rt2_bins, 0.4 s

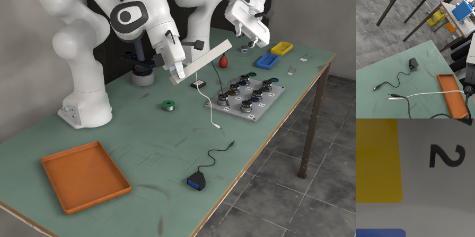R 462 -346 1152, 54 -14 -83, 64 -57 52, 60. L 510 -21 1183, 33 -82 -46, -52 -57 64, 48. Camera 1097 -1202 1659, -51 68 -53, 80 60 0

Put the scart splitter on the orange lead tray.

0 107 67 133 93 164 202 94 128 128 128 128 128 128 103
